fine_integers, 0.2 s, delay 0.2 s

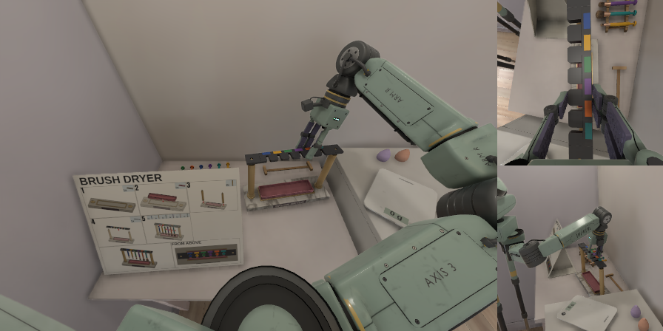R 678 -41 229, -22 22 -95, 90 42 -11, 39. Base. Camera 234 23 564, 68 20 -71, 28 -96 0
67811,-4076,22936,-15393,-23788,-990,3930,0,0,0

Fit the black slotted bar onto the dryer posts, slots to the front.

67827,-4072,21166,-15375,-23734,-998,2614,-6,5,2
